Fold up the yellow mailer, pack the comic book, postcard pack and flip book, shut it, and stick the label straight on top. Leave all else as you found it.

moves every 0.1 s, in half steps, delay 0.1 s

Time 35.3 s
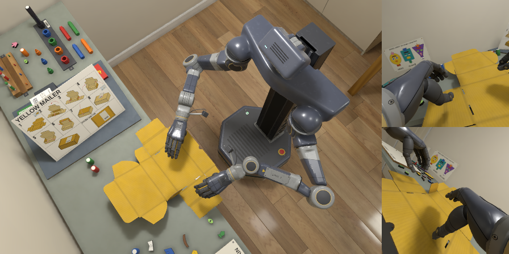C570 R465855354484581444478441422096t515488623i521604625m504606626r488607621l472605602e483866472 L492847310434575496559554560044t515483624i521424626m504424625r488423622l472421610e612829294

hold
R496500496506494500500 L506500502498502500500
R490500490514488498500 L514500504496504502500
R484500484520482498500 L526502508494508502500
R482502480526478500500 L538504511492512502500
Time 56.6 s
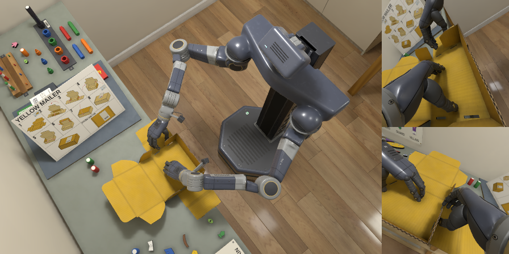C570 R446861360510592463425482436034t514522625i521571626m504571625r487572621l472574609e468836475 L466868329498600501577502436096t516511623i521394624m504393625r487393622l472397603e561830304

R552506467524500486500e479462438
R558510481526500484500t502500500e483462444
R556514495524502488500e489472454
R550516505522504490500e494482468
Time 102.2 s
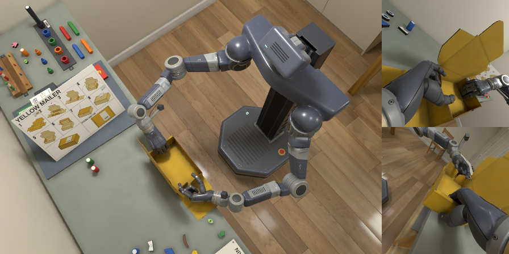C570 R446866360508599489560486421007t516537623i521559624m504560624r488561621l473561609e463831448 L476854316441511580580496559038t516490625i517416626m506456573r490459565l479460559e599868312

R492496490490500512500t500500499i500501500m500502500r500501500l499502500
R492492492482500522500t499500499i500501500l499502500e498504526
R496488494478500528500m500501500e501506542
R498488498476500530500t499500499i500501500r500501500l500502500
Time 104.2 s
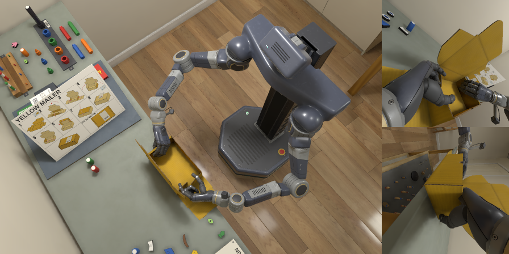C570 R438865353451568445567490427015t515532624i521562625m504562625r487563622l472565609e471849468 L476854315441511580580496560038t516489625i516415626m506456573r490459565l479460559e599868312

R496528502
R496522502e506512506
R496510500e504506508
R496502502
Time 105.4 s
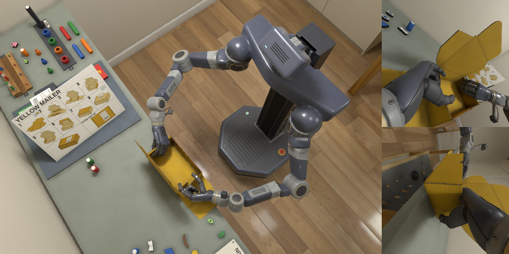C570 R437864353451567444569491428017t515531624i521563625m504563625r487564622l472565609e470848468 L476852316442511580581495559038t515490625i515416626m506456573r490459565l479460559e599868312

R496502494500496500500 L514458492490498500500
R498500494504498496500t500497500i500503500m500503500r500503500l500504500 L522468492482496500500r500500501
R504498496514500488500 L528478490476496498500r500500501
R508496500522502482500t500496500i500504500m500504500r500504500l500504500 L532482490472496498500e530476486
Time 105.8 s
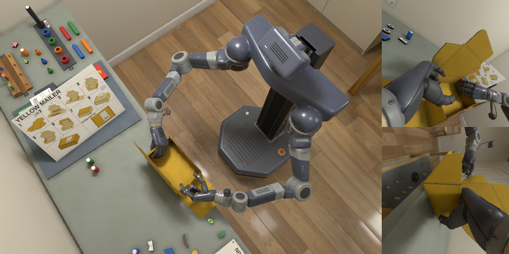C570 R436864351454569445571491430022t515528624i521566625m504566625r487566622l473568609e469847465 L479845314440519578579501561039t515490625i515416626m506456575r490460566l479461560e602863308

R510492502526502478500t500496500i500503500m500503500r500503500l500503500 L534486491472494500500e532478490
R510492504528502476500t500496500i500504500m500504500r500504500l500504500 L534488491470494500500
R512496504528502476500t500496500i500504500m500504500r500504500l500504500 L532488492470496500500
R512498502530502476500t500496500i500504500m500504500r500504500l500504500 L530488492472496498500
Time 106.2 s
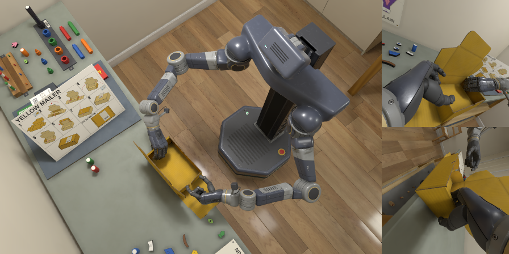C570 R438864352465584458568493427030t515524624i521569625m504569625r487570622l473572609e465838459 L485843311437533570577512563039t515490625i515416626m506456575r490460566l479461560e609859305

R510498502530502476500t501496500i500504500m500504500r500504500l500504500e487454448 L530490492472494498500
R510500500528504476500t501496500i500503500m500503500r500503500l500503500e491458448 L532492492470494498500
R510500502528504476500t500495500i500504500m500504500r500504500l500504500 L532492494470496498500
R510502502528502476500 L530492494470496498500
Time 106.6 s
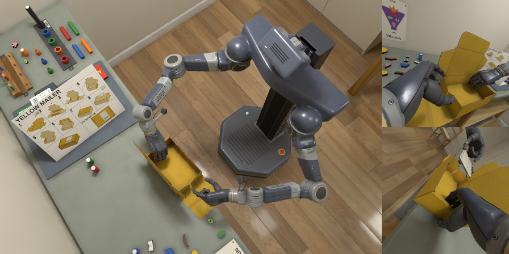C570 R441865353484597481565496424040t515519624i521574625m504575625r487575622l473577609e463829450 L492841308435550557574527561039t515490625i515416626m506456575r490460566l479461560e616855305

R508506502526502478500t500496500i500504500m500504500r500504500l500504500 L530492494470494498500e528484500
R506510502524502482500i500503500 L530494494472494498500e528484500
R506514502514502488500 L528494496474496498500e526488502
R504516502 L524496496476496500500e522492506
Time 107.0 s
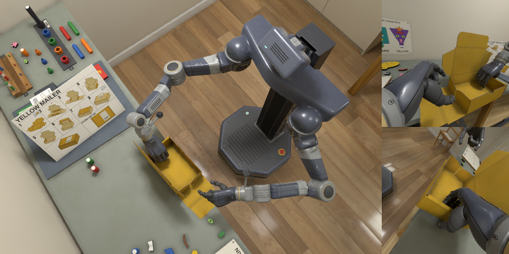C570 R443866354499600499564500423048t515515624i521579625m504579625r487579622l473581609e463825438 L498841306434562542572539557039t515490625i515416626m506456575r490460566l479461560e622852305

R502518502 L520496498478496500500e516496506
R500518504 L516498500484496498500e512498504
R500518504 L508500500492498498500e504498500
Rm501502500
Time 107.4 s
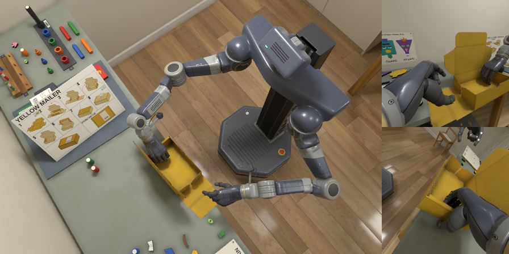C570 R444868353501600498564498423048t515515624i521578625m504578625r487579622l473581609e463825437 L503840304433567531571547553039t515490625i515416626m506456575r490460566l479461560e627851306

Rm501502501
Ri500502501
Rm500502501
Rm500503501
hold
L498500502
Rm500503501
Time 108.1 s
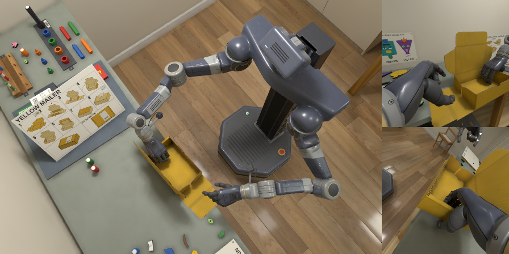C570 R444868353501600498564497423049t515515624i521579625m504579625r487579622l473581609e463826437 L502840304433567531571547553039t515490625i515416626m506456575r490460566l479461560e627851306

hold
Ri501503501
hold
Rm500503501 Lt500501500i500499500
Rm500503501 Lt500506500i501493500m499499511r500501505l500500501
R500518502 Lt500513500i504489500m498488532r499499524l501502514
Lt500518499i505482499m498459547r497474550l499490538
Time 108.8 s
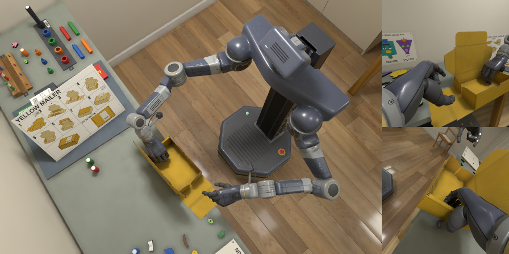C570 R444868354502600498563497423049t515515624i521579626m504579625r487579622l473581609e463826437 L502840304433567531571547553041t515492625i515414626m506457577r490460567l479461560e627851306

Lt500517498i505487499m499446539r497444550l494458547
Lm500454519r499442532l492436529
Li502496499m500472504r500460508
Lm500486500r500482498l499473495
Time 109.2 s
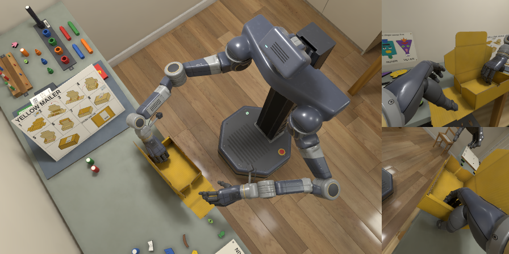C570 R444868353502600498564497423049t515515624i521579626m504579625r487579622l473581609e464826436 L502840304433567531571547553093t515511623i520397625m504407626r487415623l474427609e627851306

Ri500503500m499504501 Lr500489498l501491497
Li500499500l500496498
Ll500496498
hold
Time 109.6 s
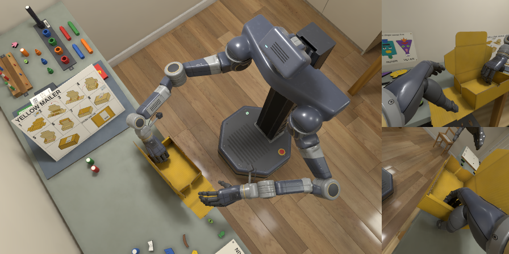C570 R444868354502600498564497423049t515515624i521579625m504579625r487579622l473581609e464826436 L502840304433567531571547553096t515512623i521394624m504394626r488394622l473399604e627851306

hold
Ri500504501 L508502502494502504500t500498501i500501501m500502500r500501500l499500500
L516506504486504508500t500496501i500504501m500504499r500504500l500503502
L524510504482506512500t500492503i500502501m500501500
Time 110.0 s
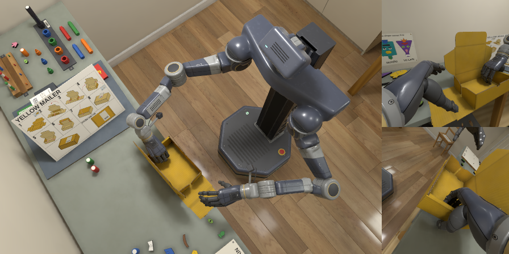C570 R444868354501600498564497423049t515515624i521579625m504579625r487579622l473581609e464826436 L503840304432567530571548551096t515512623i521395624m504394626r488394622l472396602e627852307

L526512504480506516500t500495501i500505501m500503500r500503500
L526516502478506516500t500496501i500503501m500501500r500503500l500503501
L526518502478508514500t500492501i500506501m500503500r500505500l500504502
L524520502478508514500t500497500i500504500m500505500l500502501
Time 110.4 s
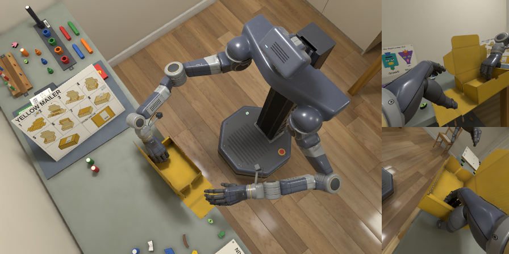C570 R444868354502600498564497423049t515515624i521579626m504580625r487579622l473581609e464826436 L508843305426563523567563540092t515506625i521400626m504397625r488398622l472399604e633860315

L524520502478508514500t500497499m500505500r500505500l500502501
L524522502478506514500t500499499i500502499m500505500r500504500l500501500
L522522500478506514500t500497500i500503500m500505500r500505500l500504502e487550560
L522524498476508514500t500497500i500504500m500505500r500504500l500504502e481546558
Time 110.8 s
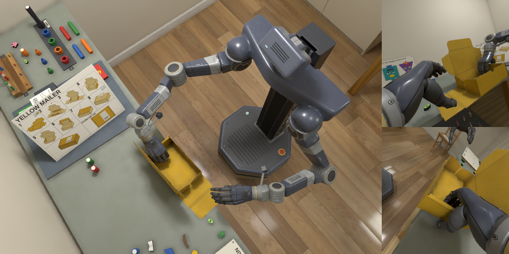C570 R444868354502600498564497423049t515515624i521579626m504580625r487579622l473581609e464826436 L513847305420558518560575526082t515501624i521405626m504403625r488404622l472403606e633872329

Ri501503500 L522526498476508516500t500495500i500504500m500505500r500505500l500506503e477542556
L522526498478506516500i500503500m500505500l500503501e475536552
L520526498478506514500t500496500i500504500m500505500r500505500l500504501
L520526498478508514500t500496500i500504500m500505500r500504500l500504501
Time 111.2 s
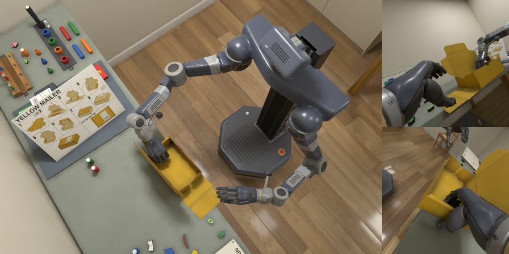C570 R444868354502600498564497423049t515515624i521579625m504580625r487579622l473581609e464826436 L518852304414550513551585510072t515496624i521409626m504409625r488410622l472408608e628881342

L518528498478508514500t500495500m500505500r500505500l500504500
L516532496478506514500i500504500m500505500r500504500l500501499
Rm499503502 L512536494478506514500t500496500i500504500m500505500r499505500
L500544488484504510500t500496500i500504500m500505500l499497498
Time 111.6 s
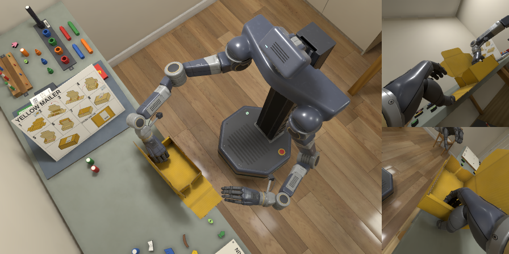C570 R444868354501600498564497423049t515515624i521579625m504579625r487579622l473581609e464826436 L522858303409541510541591493062t515491624i521413626m504415625r488415622l473417611e623886349

L486550484492502504500t500496500i500504500m500505500r500505500l499497498
Ri501504501 L474546486t500496500i500504500l499495498
L464536489t500499500i500501500m500501500r500501500l499492498
L450520495500500500500t500493500i500503500m500502500
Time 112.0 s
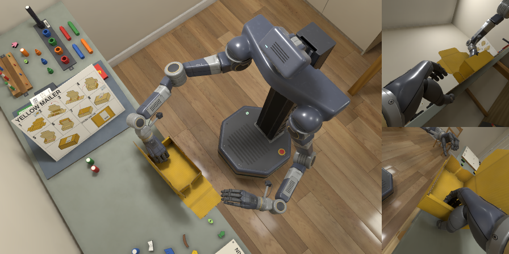C570 R444868353501600498564497423049t515515624i521579625m504579625r487579622l473581609e464826436 L519868300408537509536592485052t515487624i521418626m504420625r488420622l473417611e619887349

L440502501t500501500i500500499m500498500r500498500l499501499
L452484505500502498500l500505500
L472468504500502496500t500506500i500497500m500496500r500497500l500503500
L488446502502506494500e513476452
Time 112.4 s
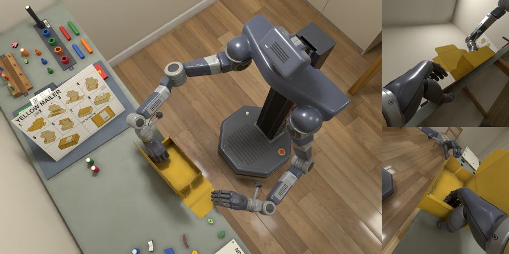C570 R444868354501600498564497423049t515515624i521579626m504579625r487579622l473581609e464826436 L508869300408538510536592485050t515485624i521420625m504420625r488419622l473416610e616886342

L492426502504510490500t500504500i500496501m500497500r500496500l500497500e521462434
L488420504506510486500t499504500i500497500m500497500l500497500e519452424
L480420510506508482500t499504500i500497500m500496500r500496500l500496500
L470426520506506482500t499504500i500496500m500496500r500496500l500498500
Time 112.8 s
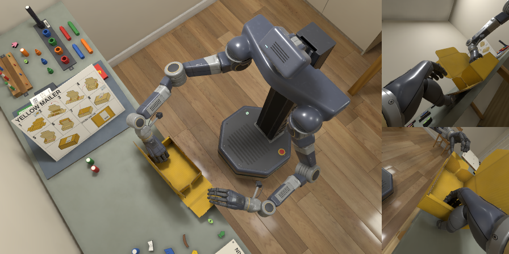C570 R444868354501600498564497423049t515515624i521579626m504579625r487579622l473581609e464826436 L505855301412544516542589485060t515492624i521416626m504416625r487415622l472413610e619878329

L462430527508506482500t500504500i500496500m500495500r500495500l500496499
L458440531508504480500t500504500i500496500m500496500r500496500l500497499e493422420
Ri501505500 L455448535506502480500t500504500i500495500m500495500r500495500l500495498e491412424
L453456541504500482500t500503500m500496500r500496500e483412434
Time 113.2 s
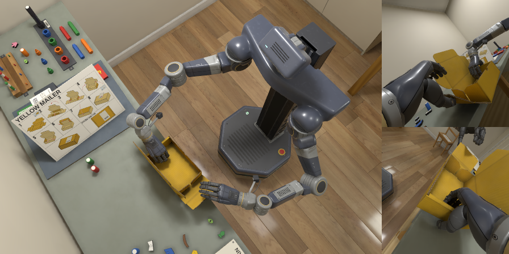C570 R444868354501600498564497423049t515515624i521579626m504579625r487579622l473581609e464826436 L498840306421556523555583487073t515499624i521411626m504411625r487410622l472409609e619863311

L451462543504498482500t500504500i500495500m500495500r500495500l500495498e475406440
Ri500504500 L449472545502496484500i500496500m500496500r500496500e467402448
Rm500504501 L447478547502496486500t501503500i500495500m500495500r500495500l500494497e461400457
L445488553502498490500i500496500m500496500l500496498e451404467
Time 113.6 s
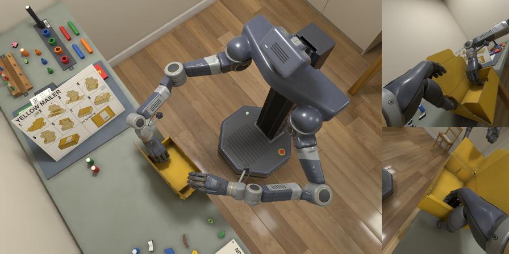C570 R444868353501600498564498423049t515515624i521580625m504579625r487579622l473581609e464826436 L488833315429567523566574489089t512509623i521406626m504406625r487405622l472405607e614842298

L445494553500498492500t506495502i500497500m500496500r500497500e450408477
Rm500506501 L459498543t507492503i500498500r500498500e462432487
L478500524500498500500t507491504i500498500m500498500r500498500l499496498
Ri500501500m500503501r500498500l500498500 L502502498500498502500t506491503r500498500
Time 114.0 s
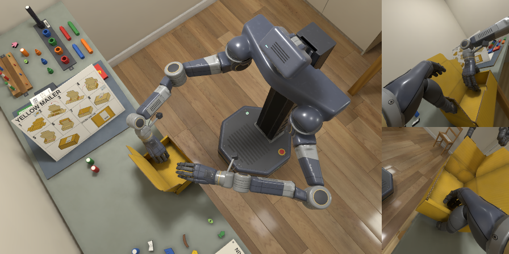C570 R443868353501600498564498423053t514512624i521581625m504579625r487579622l473581609e464825436 L478831325434572522571569489096t513512622i521401626m504401625r487401622l473403606e605822292

Rt501506500i500497500m500499500r500495500l500495500 L522502476500498504500t506494503i500497500m500496500r500496500l499495497
Rt501511499i500494500m500497500 L543506455498498510500t505494502m500497500
Rt501512499i500494500m500497500 L559508441494496514500t503499501i500496499m500495500r500496500l499495497e558604529
Rt501511499 L565520439492496518500t502501500r500497500l499495497e559616545
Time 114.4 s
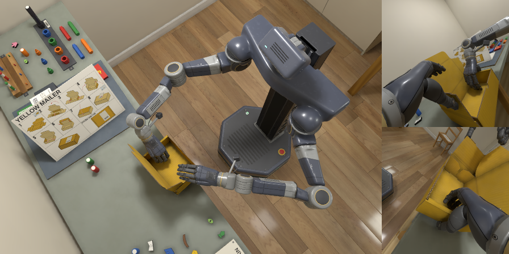C570 R443868353501600498564497423052t514513624i521581625m504580625r487576622l473577609e464826436 L482831320431570520569571489095t517508625i521398625m504398625r487397622l473401605e610830294

Rt501510499 L565534443490496520500t500503499i500497499m500497500r500497500l499494497
Rt501509499i500495500 L565542451490496518500t498504499
Rt501508499m500499500 L565540463490498514500t497504499
Ri500496500 L552528477494500508500t497503499
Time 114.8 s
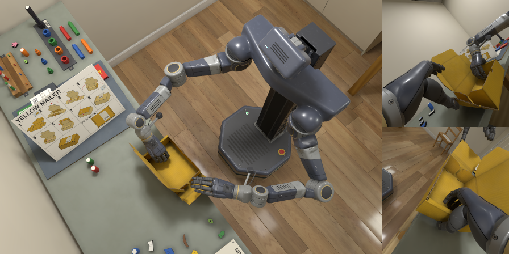C570 R443868353501600498564497423051t514513624i521581625m504579625r487575622l473577609e464826436 L496837307421560513559580486096t518509624i521394624m504394626r487393622l472397603e621856306

Rt501507500 L536516489498502504500e518524528
Rt501506500i500497500 Le510504510
L504502500
hold
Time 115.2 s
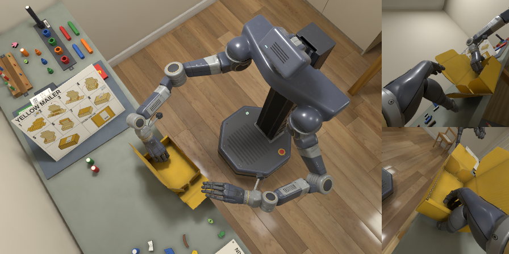C570 R444868353501600498564497423052t514513624i521581625m504579625r487575622l473577609e464826436 L504841304419557512555582484096t516512623i521394624m504394626r487393622l471395602e626864315

Rt501506500
L502500500
L510506496498500500500
L522516488
L540532475498500502500
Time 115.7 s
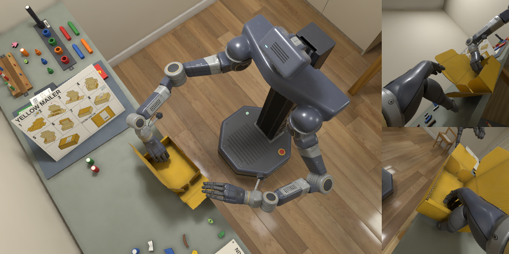C570 R444868353501600498564497423052t514513624i521581625m504579624r487575622l473577609e464826436 L505841304419557512555582483096t516512623i521394624m504394626r487393622l471395602e626864315

L557548463496500502500e517532544
L565560457494502502500e517530546
L563566457496502502500e511528542
L550566467496500502500e505522534
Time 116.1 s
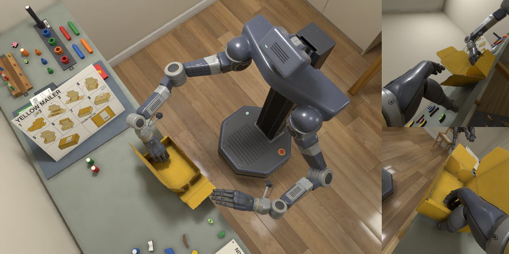C570 R444868353501600498564498423052t514513624i521581625m504579624r487575622l473577609e464826436 L516851296418556510553582480096t516512623i521394624m504394626r487393622l471395602e629871324

L530560480t500499500i500501500r500501500l501501500
L502550496
L478542508m500501500r500502500l500501501
L456530519t499499501i500501501m500502500l500502501
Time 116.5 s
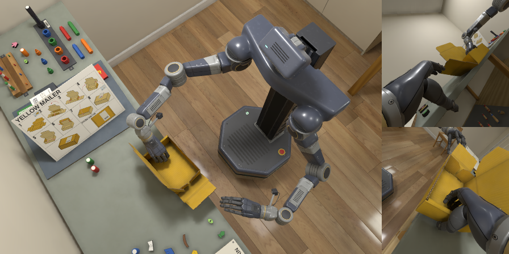C570 R444868353501600498564498423052t514512624i521580625m504579624r487575622l473577609e464826436 L523864291417555509552583479096t516511623i521395624m504394626r487394622l472396602e629876331

L446516525500502498500t499498501i500502501m500503500r500502500l500503502
L448486529500504496500l500501501e488490474
L456458529498504494500t500497501i500503501m500503500r500502500e495476458
L462442527498506492500t500496501i500504501m500501500l500501500e497464448
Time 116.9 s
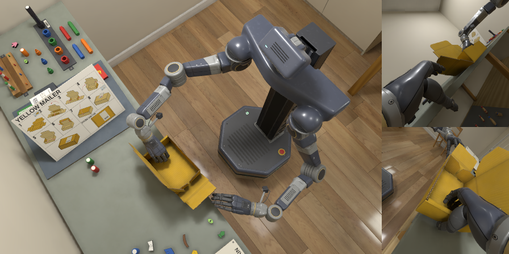C570 R444868353501600498564498423052t514512624i521580625m504579624r487575622l473577609e464826436 L513867296418556511553582478096t515510624i521397625m504397625r487396622l472398604e625877329

L464436527498508492500t500497500i500503500m500503500r500502500e493456442
L458440529498508492500t500494502i500503501m500501500r500502500l500502501e485454440
L453450535498508492500t500489502i500505501m500503500r500503500e477454442
L447460539500508492500t500483502i499508501m500505500l499499500e469454444
